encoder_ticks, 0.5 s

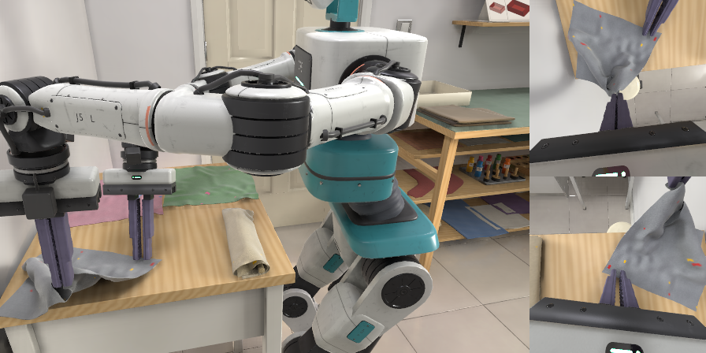R joints 78 -10 -85 58 -98 71 -21, 481 190 816, 2 33 -94, 100 -4 1, 9. L joints 98 50 -97 76 94 -87 -54, 553 355 896, 5 1 -100, -98 -18 -5, 2. Torso joints 305. Base. Camera 292 841 1270, -7 -91 -41, -100 8 0
2932,1932,1081,2710,938,2859,1809,9,3159,2620,939,2918,3112,1057,1434,2,305,0,0,2048

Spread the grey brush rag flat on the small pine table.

2932,1930,1081,2706,941,2863,1808,0,3159,2620,939,2917,3113,1057,1433,0,304,0,0,2048
